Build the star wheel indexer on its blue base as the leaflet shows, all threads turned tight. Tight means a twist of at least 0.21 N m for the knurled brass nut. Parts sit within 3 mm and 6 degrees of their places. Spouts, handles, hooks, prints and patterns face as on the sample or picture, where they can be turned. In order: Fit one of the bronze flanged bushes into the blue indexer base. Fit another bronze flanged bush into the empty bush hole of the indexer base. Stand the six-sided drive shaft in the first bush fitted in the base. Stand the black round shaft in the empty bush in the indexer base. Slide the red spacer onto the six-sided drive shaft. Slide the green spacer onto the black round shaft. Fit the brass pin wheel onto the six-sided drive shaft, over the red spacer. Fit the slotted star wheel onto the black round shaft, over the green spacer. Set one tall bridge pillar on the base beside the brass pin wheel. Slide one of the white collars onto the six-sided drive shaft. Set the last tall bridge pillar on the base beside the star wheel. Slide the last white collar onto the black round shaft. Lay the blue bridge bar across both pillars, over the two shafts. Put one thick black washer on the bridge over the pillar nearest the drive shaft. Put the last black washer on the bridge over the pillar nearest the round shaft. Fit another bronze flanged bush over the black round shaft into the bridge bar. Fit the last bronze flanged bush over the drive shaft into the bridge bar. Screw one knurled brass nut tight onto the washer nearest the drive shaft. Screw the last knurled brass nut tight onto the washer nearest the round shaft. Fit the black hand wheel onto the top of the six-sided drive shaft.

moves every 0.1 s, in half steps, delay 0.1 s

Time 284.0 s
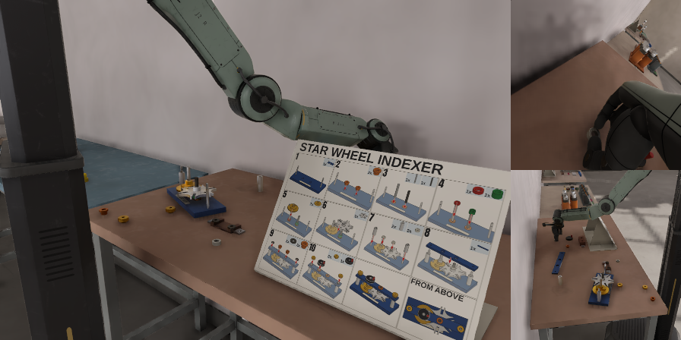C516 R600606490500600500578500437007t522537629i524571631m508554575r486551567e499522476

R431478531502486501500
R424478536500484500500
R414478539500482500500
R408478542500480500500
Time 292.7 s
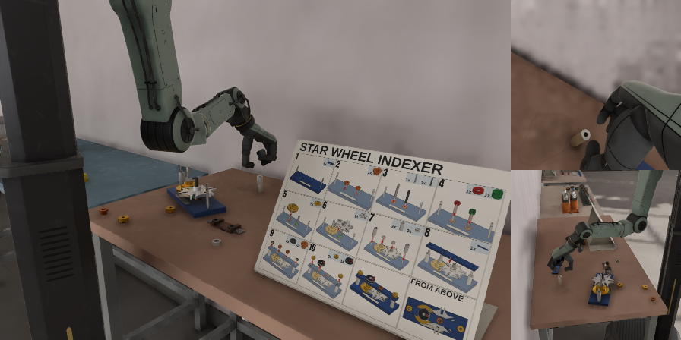C516 R504591575499600499578501562018t522530629i523582630m508553589r487549579e451538473

R506522502501498498500
R500512500
hold
hold
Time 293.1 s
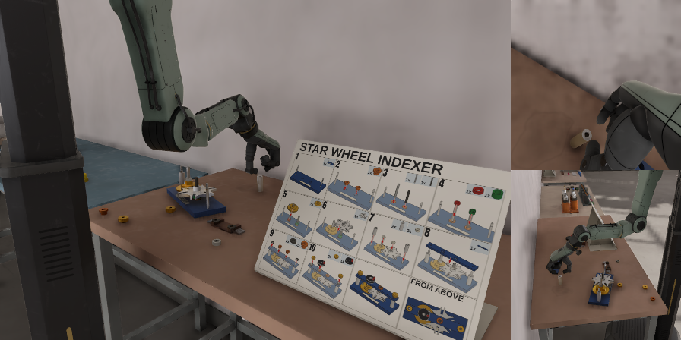C516 R505594575499600500578501563018t522530629i523582630m508553589r487549579e451538473

hold
R497508505t500501500
R494516508
R497526505
R499530502
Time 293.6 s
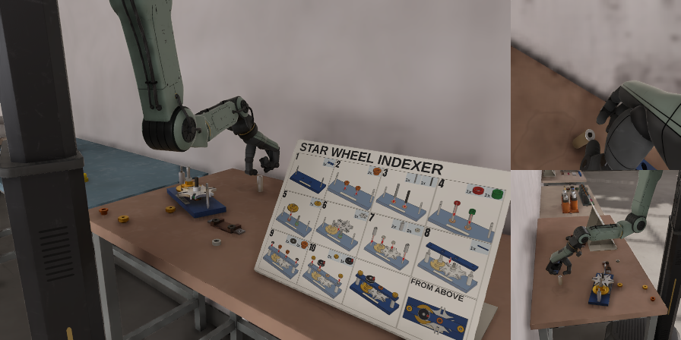C516 R504597576500600500578500563018t522531629i523582630m508553589r487549579e451538474

R500526500
R500516500
R500506500
hold
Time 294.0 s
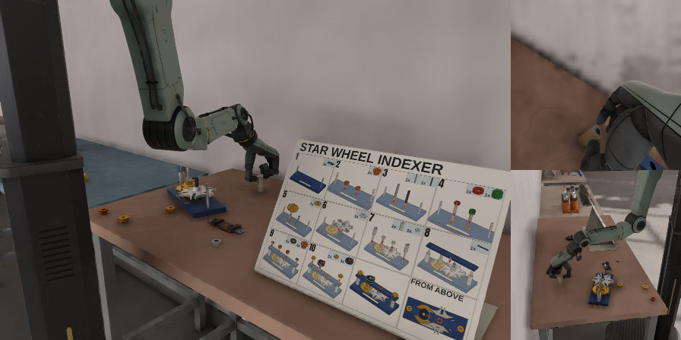C516 R504602577500600500578500563017t522531629i523582630m508553589r487549579e452538474

hold
Rt500503500i500497501
Rt500505500i500495501
hold
Ri501494500
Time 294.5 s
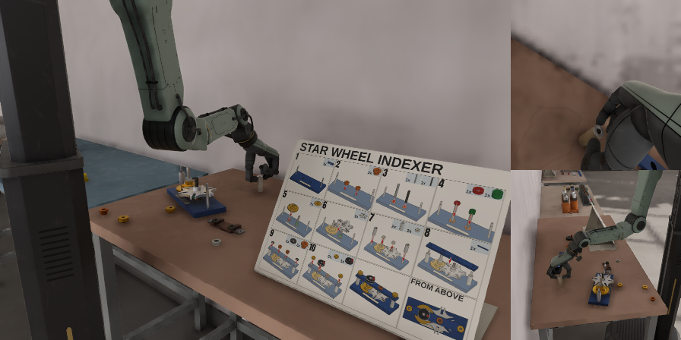C516 R504602577500600500578500563012t522534629i523578631m508553589r487549579e452538474

Ri501494500
Rt500502500i501494500
Rt500503500i501494500
Rt500499499i500498499
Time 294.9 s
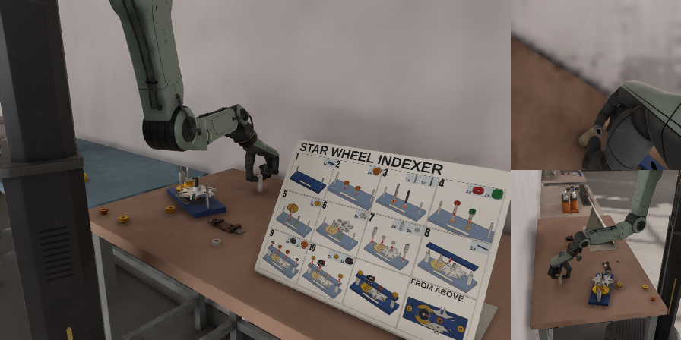C516 R504602577500600500578500563007t522536629i524572632m508553589r487549579e452538474

Rt500502498i500497497m500500499r500500499
Rt501505497i501495496m500500496r500500496
Rt501506497
Rt501506498i501494498m500500496r500500496
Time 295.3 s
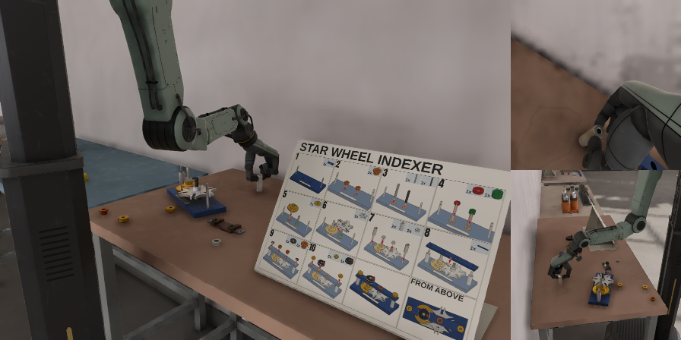C516 R504602577500600500578500563005t522537628i524571630m508553586r487549576e452538474

Rm500500496r500500497
Rm500500496r500500497
R500500500m500500496r500501497
R500494500500498500500
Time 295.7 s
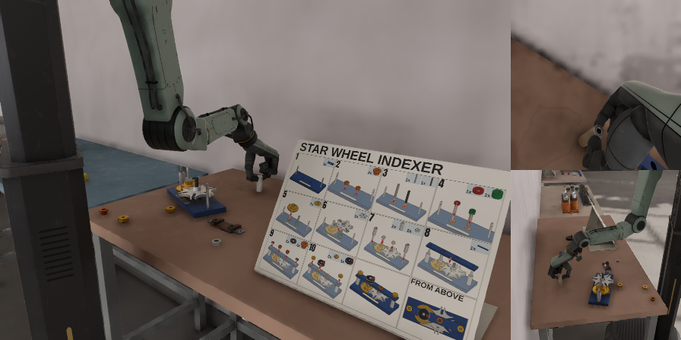C516 R504602576500600500578500563005t522537628i524571631m508553581r487549573e452538474

R500484500500496500500m500500496r500501497
R502466497500496500500
R503448495500492500500m500501497r500501497
R505432489500490500500
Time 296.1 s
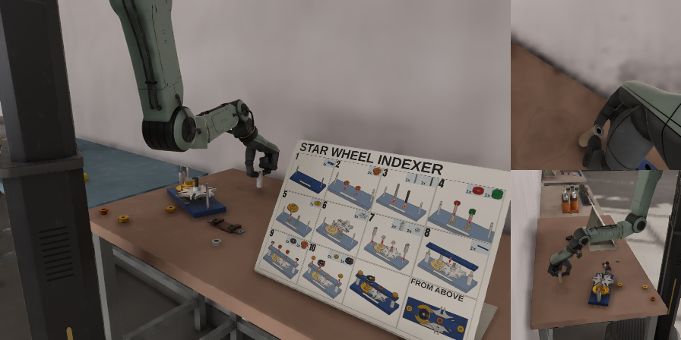C516 R504595576500600500575500566005t522537628i524571631m508553577r486550569e451538473

R509418482500488500500
R513408477500488500500
R518406473500488500500
R519406472499490502500
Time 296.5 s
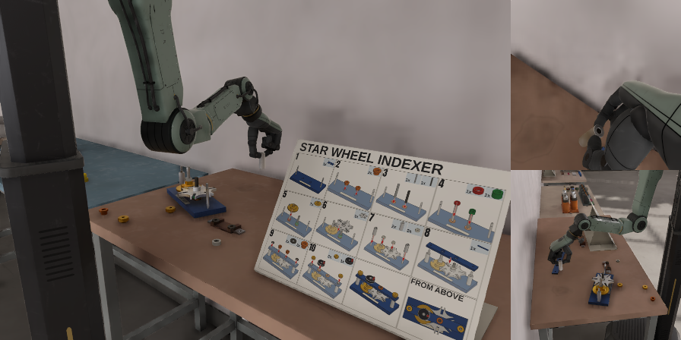C516 R506578572500600501570499572006t522537628i524571631m508554576r486551568e451539471

R521408468499490502500
R523408465498490499500
R523410462497490501500
R523414462499492502500
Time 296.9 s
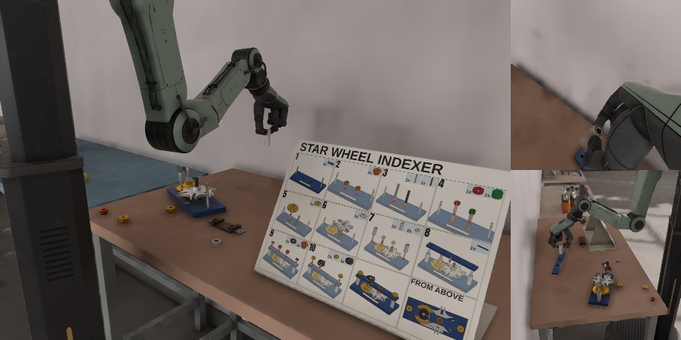C516 R511558565501600501564499577006t522537628i524571631m508554576r486551568e454538472

R523420465499492502500
R521434468497494501500
R517448475498496499500
R512462482
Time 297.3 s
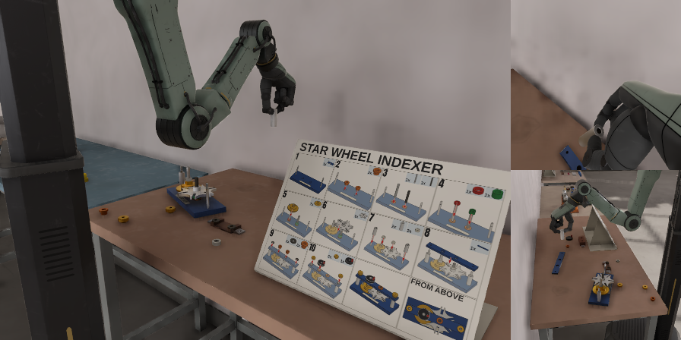C516 R515542557500600501560499580006t522537628i524571631m508554576r486551568e459537475

R508474488499498502500
R504486493
hold
hold
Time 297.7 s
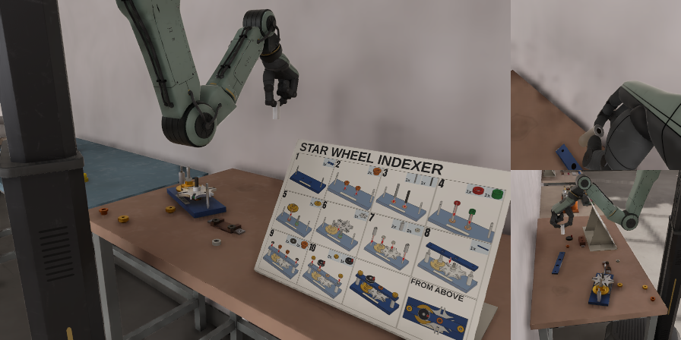C516 R517537555500600500559500581006t522537628i524571631m508554576r486551568e462536477

R500500500
hold
B497500500
B490500500
R498498499 B479500500
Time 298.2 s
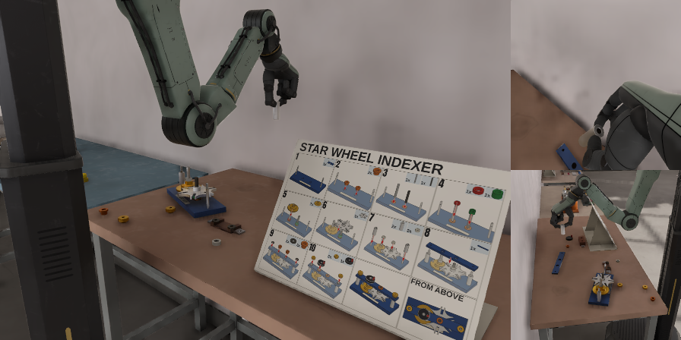C516 R516537555499600500559500581006t522537628i524571631m508554576r486551568e462536477

B467500500
B458500500
B451500500
B446500500
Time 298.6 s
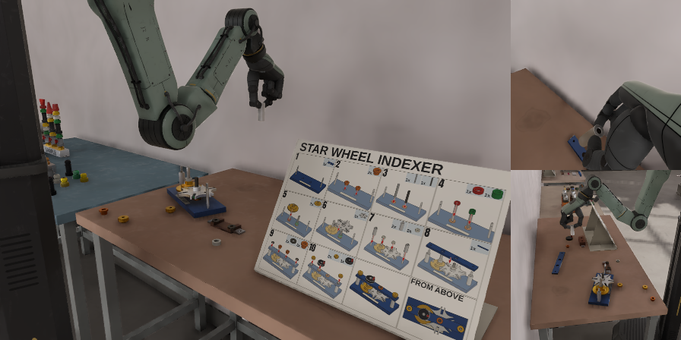C516 R503537547499600500559500581006t522537628i524571631m508554576r486551568e450536471

B444500500
B445500500
B446500499
B451500499
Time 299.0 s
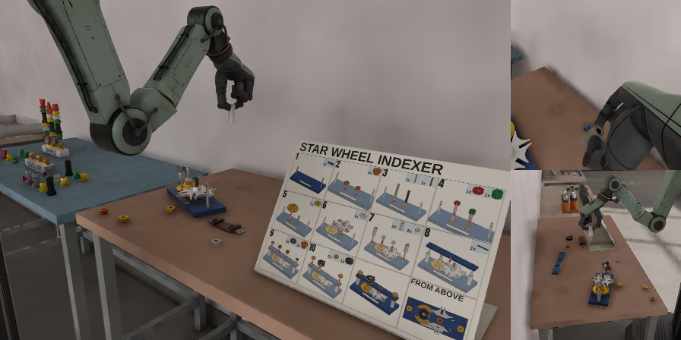C516 R481537535500600500559500581006t522537628i524571631m508554576r486551568e429536459

B458500500
B467500500
B477500500
B489500500
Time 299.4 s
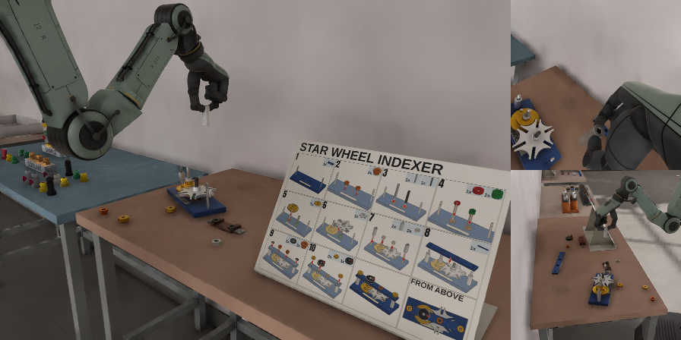C516 R466537526500600500559500581006t522537628i524571631m508554576r486551568e413536449

hold
hold
hold
hold
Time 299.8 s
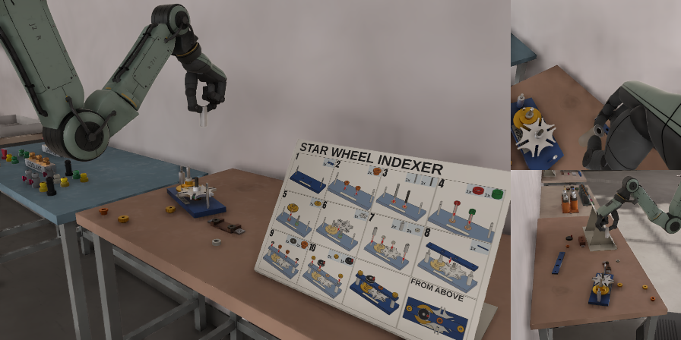C516 R465537526500600500559500581006t522537628i524571631m508554576r486551568e410536448

hold
hold
hold
hold
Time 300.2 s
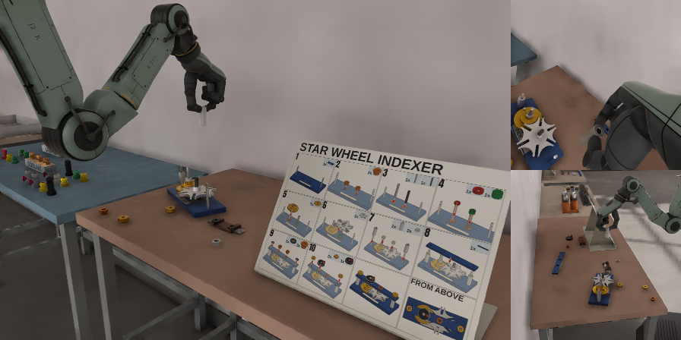C516 R465537525500600500559500581006t522537628i524571631m508554576r486551568e410536448

hold
hold
R498502499
R500512500e500514500
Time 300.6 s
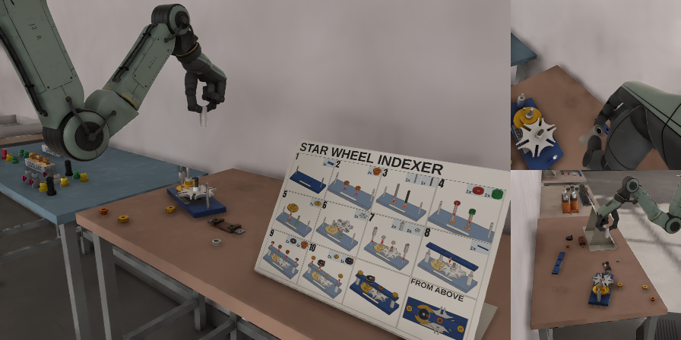C516 R465537525500600500559500581006t522537628i524571631m508554576r486551568e410536448

R500526500e502528501
R500538500e500538500
R500548500e498542496
R500552500e496544495
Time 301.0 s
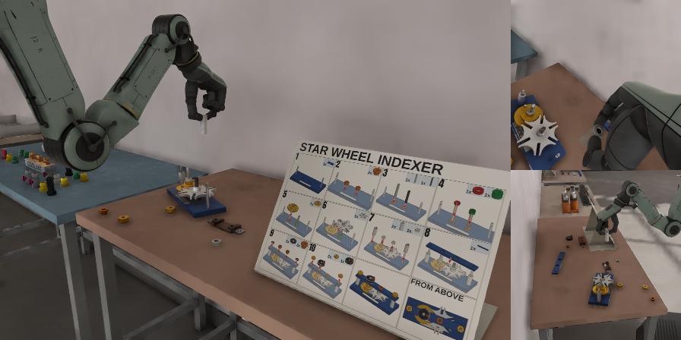C516 R465544525500600500559500581006t522537628i524571631m508554576r486551568e410541448

R500546500e498542496
R500538500e500540500
R500536500e502540501
R500538500e502540501
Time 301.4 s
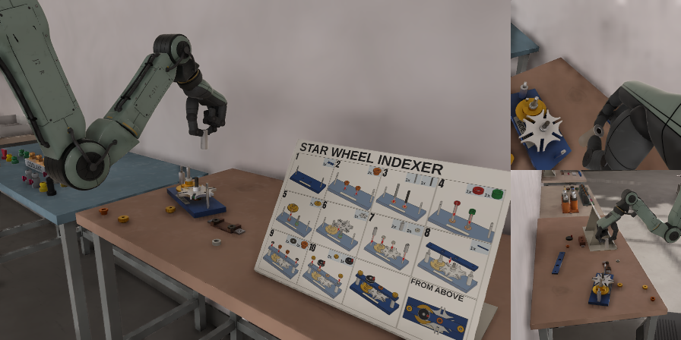C516 R465555525500600500559500581006t522537628i524571631m508554576r486551568e410553447

R500540500e500540500
R500540500e500540500
R500538500e500540500
R500538500e500540500
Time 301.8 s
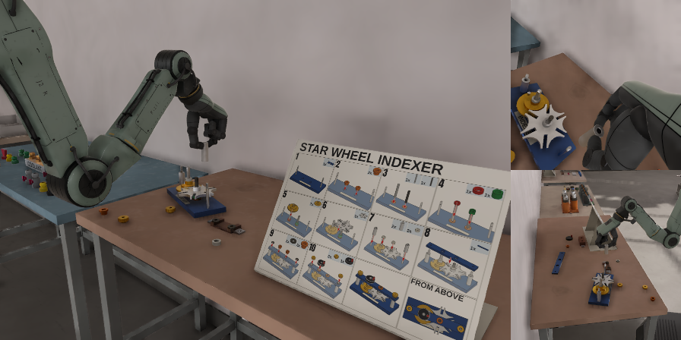C516 R465563525500600500559500581006t522537628i524571631m508554576r486551568e410560447

R500538500e502540501
R500540500e502540501
R500536500e503540502
R500526500e506536506
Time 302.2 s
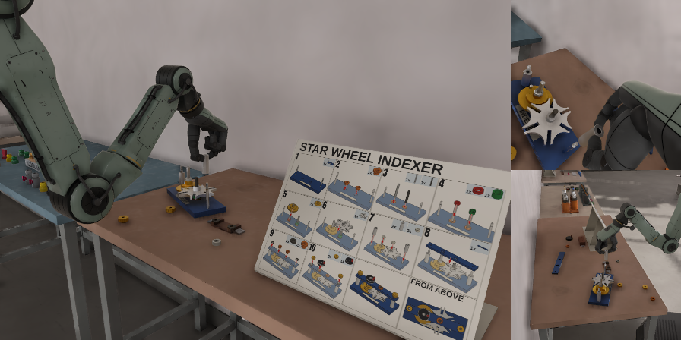C516 R465572525500600500559500581006t522537628i524571631m508554576r486551568e410569447

Re504520505
hold
R500500500
hold
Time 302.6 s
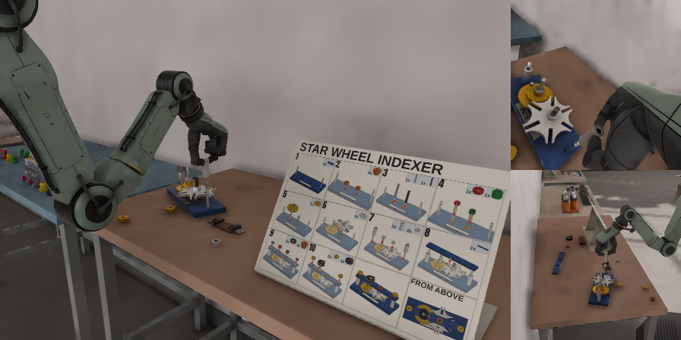C516 R465574525500600500559500581006t522537628i524571631m508554576r486551568e410573448

Rt500505498i501493496r500501500
hold
R502506501
R502514504
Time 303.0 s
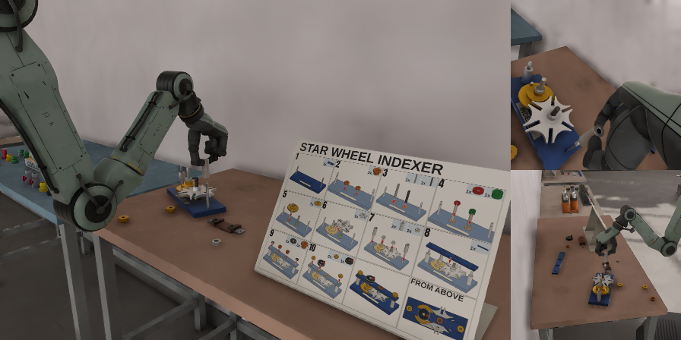C516 R465574526500600500559500581006t522537628i524571630m508554576r486552568e410573448

R502520504
R502522501
R500520500
R500514500
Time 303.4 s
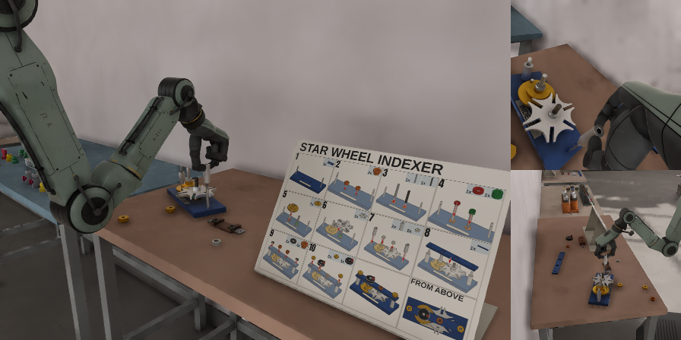C516 R466579526499600500559500581006t522537628i524571630m508554576r486552568e409574446

R500508500
hold
hold
R500510500
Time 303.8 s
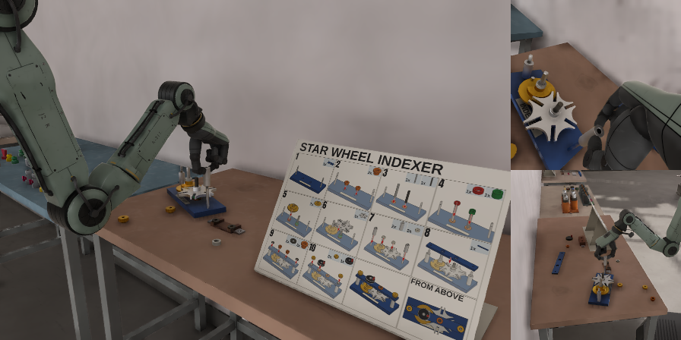C516 R466580526500600500559500581006t522537628i524571630m508554576r486552568e408574445

R500520500
R498536499
R498546499
R500548500
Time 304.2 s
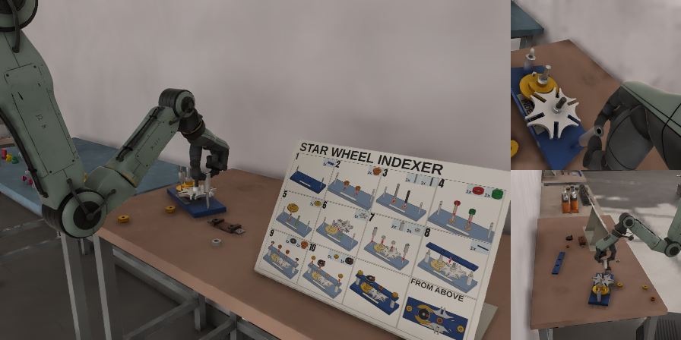C516 R465587526500600500559500581006t522537628i524571630m508554576r486552568e406575442

R501546498
R499538497
R498530499
R500520500
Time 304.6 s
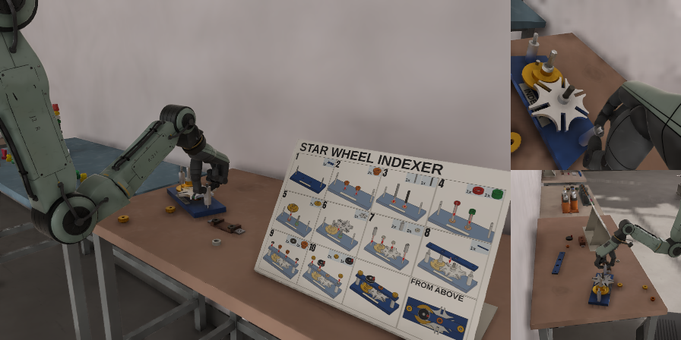C516 R465595526500600500559500581006t522537628i524571630m508554576r486552568e403576439

R500512500
hold
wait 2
Rt501503499i501496499
Rt500500499i500499500
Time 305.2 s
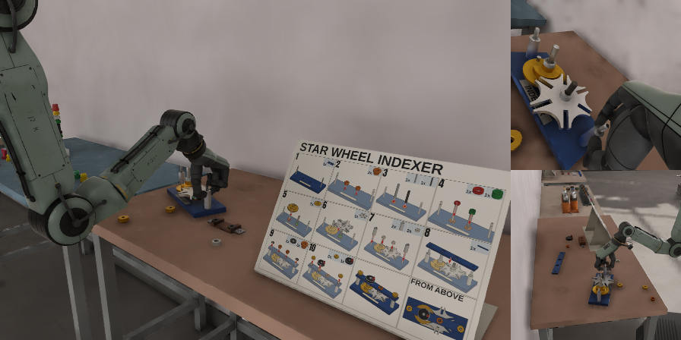C516 R465598526500600500559500581006t522537628i524571630m508554576r486552568e402576438

Rt500499500i500501500
hold
Rt500499500i500501499
Rt500498500
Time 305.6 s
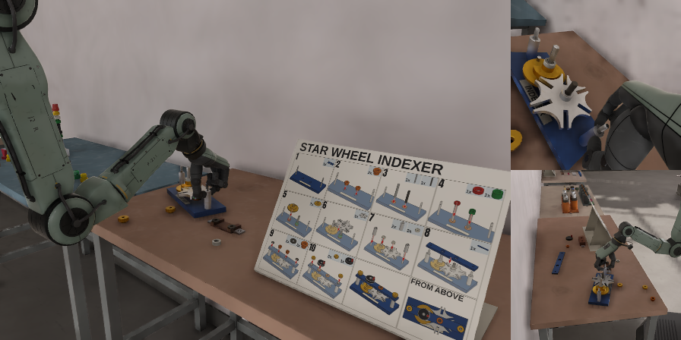C516 R465597526500600500559500581008t522536628i524572631m508554576r486552568e402576438

Rt500494501i499505499m500500501r500500501
Rt500494500i499508500m500499506r500498505
Rt500498500i499506500m500498509r500497508
Rt500501500m500498509r500497508
